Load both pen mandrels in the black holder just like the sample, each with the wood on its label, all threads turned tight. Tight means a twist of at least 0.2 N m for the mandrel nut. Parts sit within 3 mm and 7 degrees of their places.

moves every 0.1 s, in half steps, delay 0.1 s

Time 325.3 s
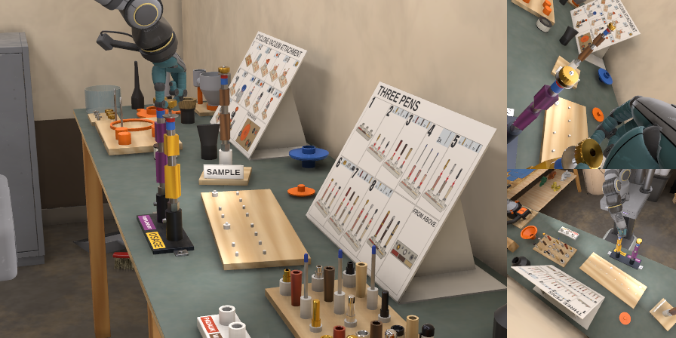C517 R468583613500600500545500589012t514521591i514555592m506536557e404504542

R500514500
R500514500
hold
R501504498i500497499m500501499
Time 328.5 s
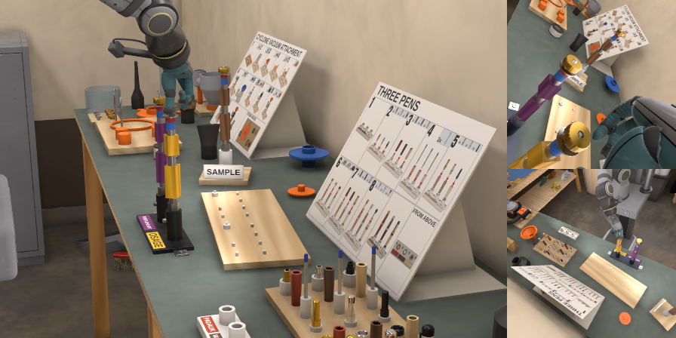C517 R472586611500600500534500594020t514517591i514562591m505537562e411507539

R418498505500494500500
R433498467500494500500
R501500450498494499500t508504498
R567502450500494500500t502501499
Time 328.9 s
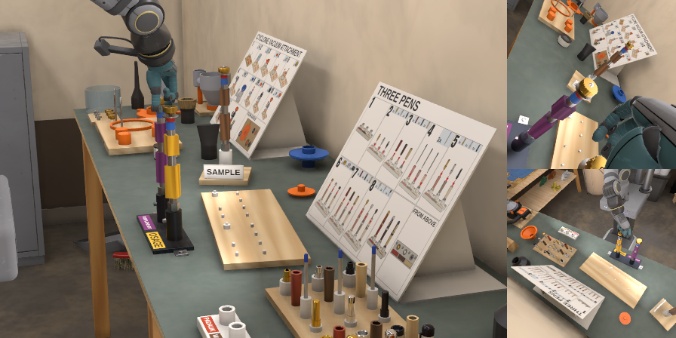C517 R463585614500600500530500595021t512516591i514562591m505537562e406504540

R586502492500494500500
R565504533500496500500t499500500
R490502556500494500500
R430500551500494500500
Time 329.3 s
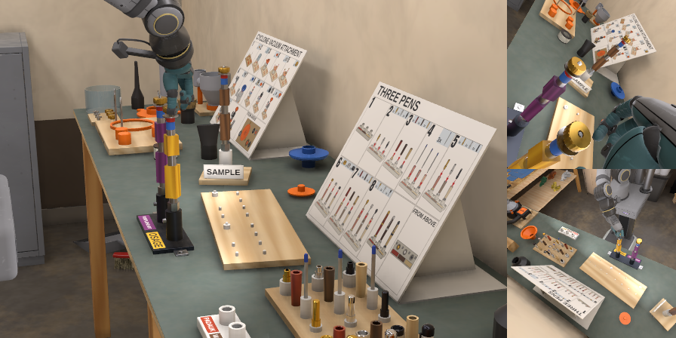C517 R472586611500600500527500596020t514517590i514562591m505537562e414508539

R417498500500494500500
R435498461500492500500t506502500
R504498449t508504499
R571500455500494500500t502501500
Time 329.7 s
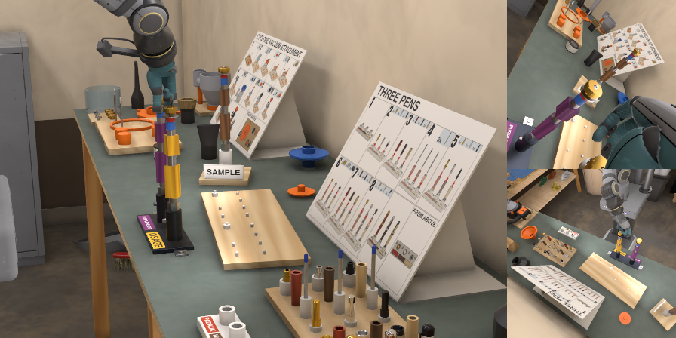C517 R462586614500600500523500597021t512516591i514562591m505537563e408505539

R586502500499494502500
R562504537499494502500t499500500
R487502557500494500500
R426500546501494498500
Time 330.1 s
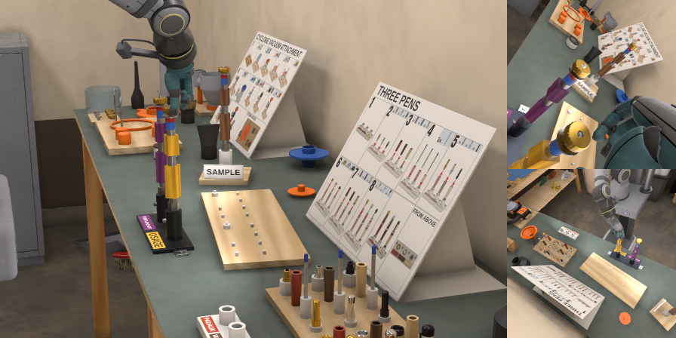C517 R473586612500600500519500598020t514517591i514562591m505537562e416509538

R416498494501494498500
R438500456
R509500450500494500500t508504498
R573500459499494502500t503501499
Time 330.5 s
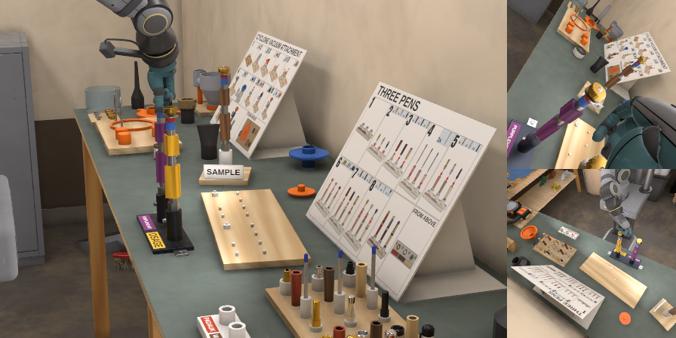C517 R462586612501600501516499599020t513516591i514562591m505537563e409505538

R585500504499494502500t501500500
R559502542498496499500
R482502556500494500500
R423500539t499500500
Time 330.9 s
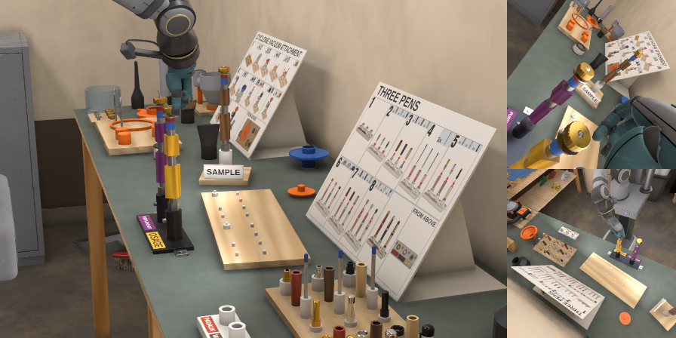C517 R473586612500600500512500599020t514517590i514562591m505537563e418510537

R418500488500494500500
R440500453500494500500t505502499
R512498452500494500500t508503498
R576500466500494500500t502501499
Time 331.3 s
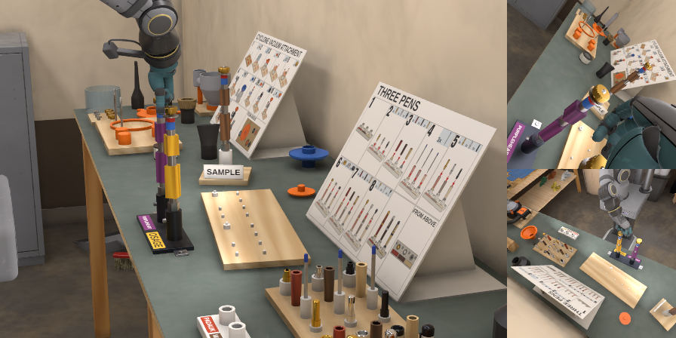C517 R462586613500600500509500600020t512516591i514562591m505537563e412507538

R585502511499494502500
R554504545498494499500
R476500554500494500500
R420498534500494500500t500500501
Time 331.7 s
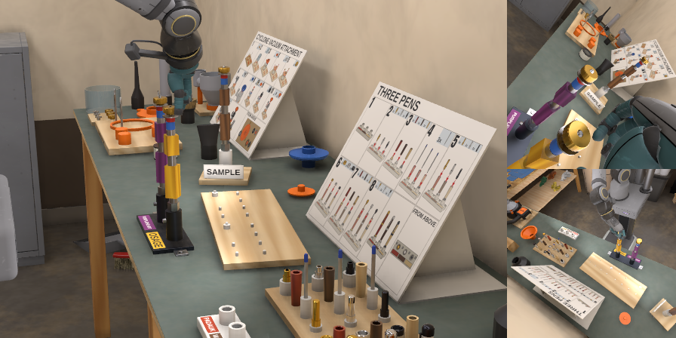C517 R473586612500600500505500600020t514517590i514562591m505537563e420511537

R418498481500494500500
R443502450
R515500452500494500500t509503498
R578500472500494500500t502501499
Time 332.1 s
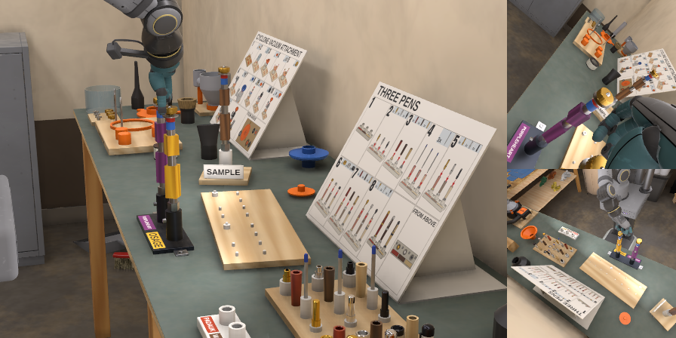C517 R462586613500600500501500600020t512516591i514562591m505537563e414508537

R583502517500492500500
R550504550
R473502552500494500500
R419498528500494500500
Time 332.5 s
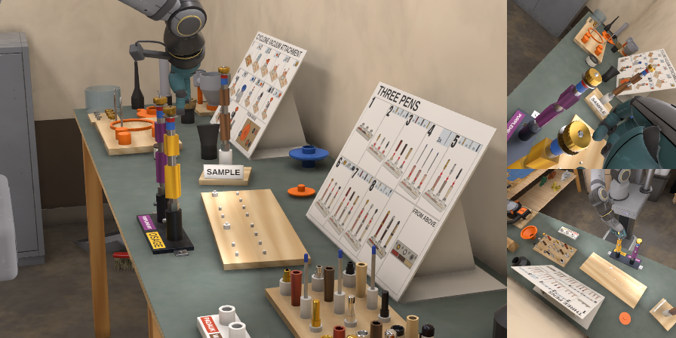C517 R473586613500600500497500600020t514517590i514562591m505537563e422513537

R420498475500494500500
R449498444500494503500
R519498452500494500500t507503498
R581500476500494500500t502501499
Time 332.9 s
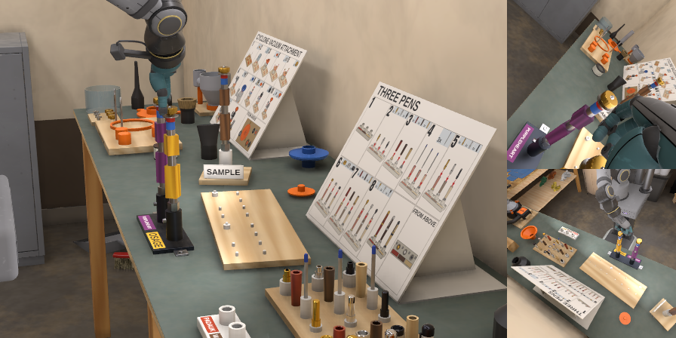C517 R462586613500600500494500600020t512516591i514562591m505537563e416509536

R581502523500494500500
R547504555498496499500t499500500
R470502550500494500500t499500501
R416498521500494500500
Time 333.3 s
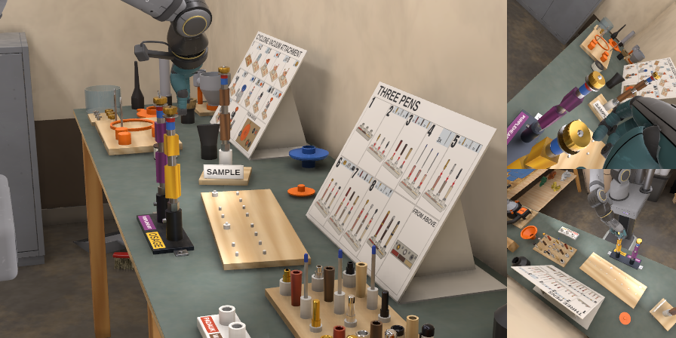C517 R473586615500600500490500600020t514517590i514562591m505537563e424514538

R422498469500494500500
R451500441499494502500e458476466
R522498455500494500500t508504498e511508474
R583500483500494500500t503501499
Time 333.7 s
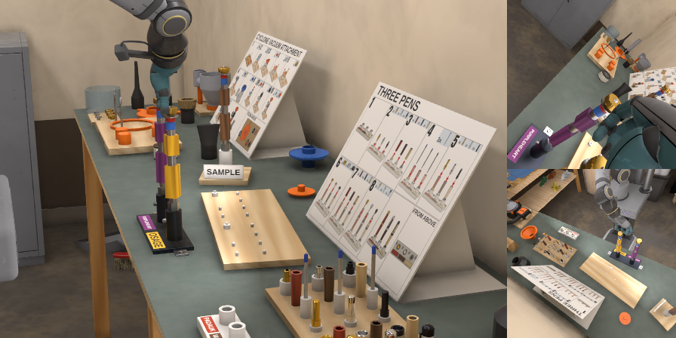C517 R462586611500600500487500599020t513516591i514562591m505537563e418510534

R580502529500494500500t501500500
R543504557498494499500t499500500
R466502547500494500500
R416498514500494500500
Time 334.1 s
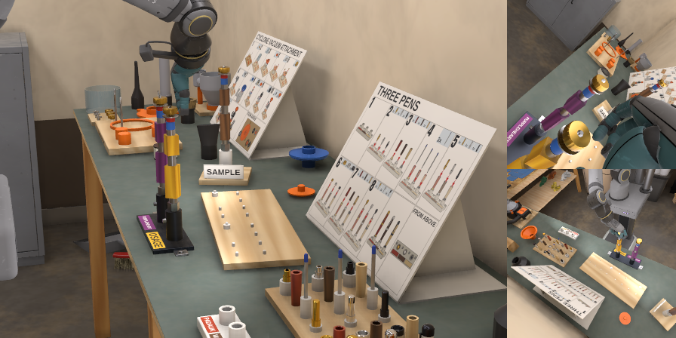C517 R473586614500600500483500599020t514517591i514562591m505537563e426516536

R423498463500494500500
R458498438500494500500t506502500
R526498457500494500500t507504499
R584500489500494500500t502501499
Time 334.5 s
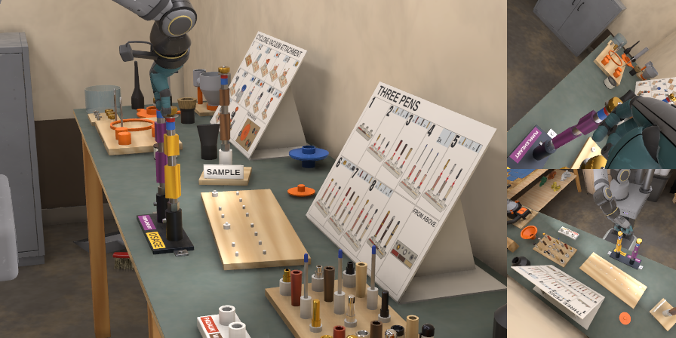C517 R462586612500600500479500598020t512516591i514562591m505537563e420511534

R578502536499494502500
R537504558498496499500
R460500545500494500500
R412498514501494498500t500500501
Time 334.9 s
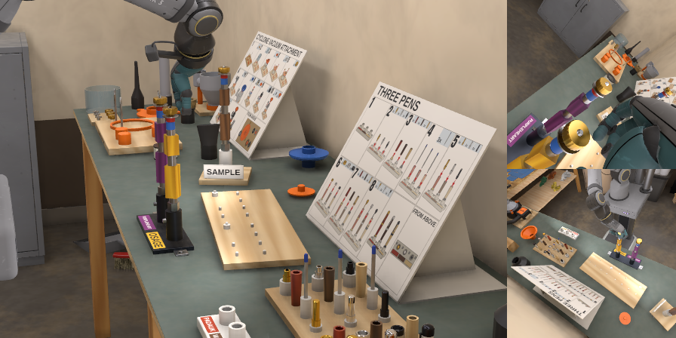C517 R472586616500600500476500597019t514517590i514562591m505537563e428517538

R418498491
R438502490t507501500
Rt512503499
Rt505503498
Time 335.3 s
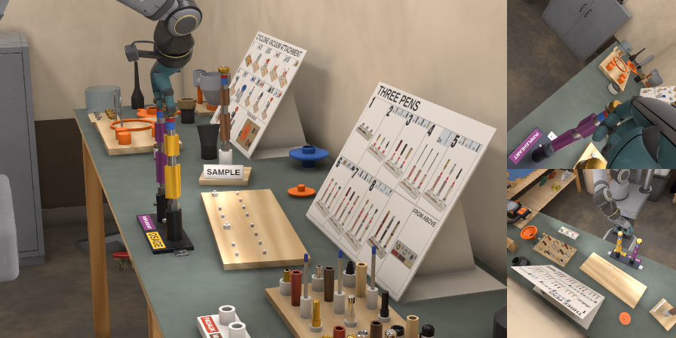C517 R462586615500600501473499596022t511515592i514562591m505537563e422513536

Rt501501499
Rt499500500
hold
R502498494
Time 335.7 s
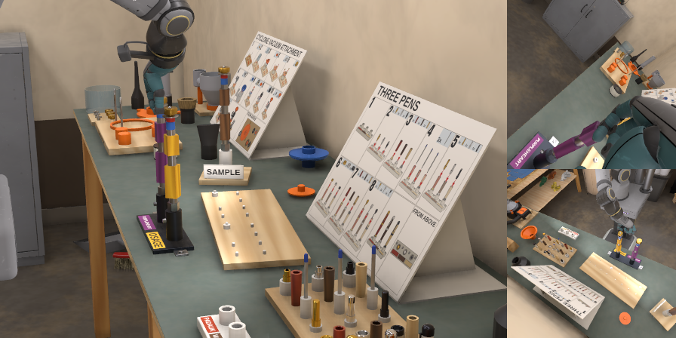C517 R460587616500600500473500596019t514517590i514562591m505537563e422512536

R509498467500498500500
R523498443500496500500
R560498457500494500500
R589500495500494500500
